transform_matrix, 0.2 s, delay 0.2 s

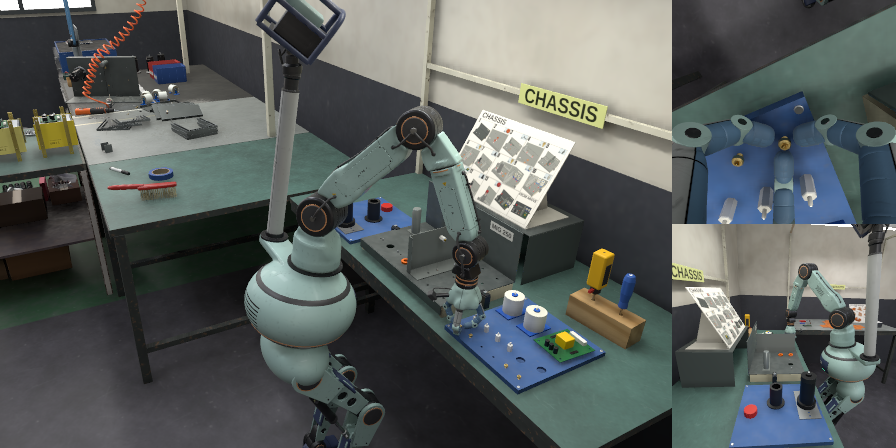R 241 -327 -1, 0 0 -100, 80 60 0, 19, tips 0 -18 132, 16 8 132, -15 8 132. Base. Camera -631 -1295 961, 40 80 -45, 90 -44 0
matrix: -0.599 0.801 -0.001 0.241 0.801 0.599 0.004 -0.327 0.004 0.002 -1.000 -0.001; gripper: 0.019; thumb: 0.000 -0.018 0.132; index: 0.016 0.008 0.132; middle: -0.015 0.008 0.132
base: 0.000 0.000 0.000

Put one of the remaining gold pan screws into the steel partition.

matrix: -0.599 0.801 0.000 0.241 0.801 0.599 0.004 -0.327 0.003 0.002 -1.000 -0.003; gripper: 0.009; thumb: 0.000 -0.012 0.132; index: 0.012 0.006 0.132; middle: -0.011 0.006 0.132
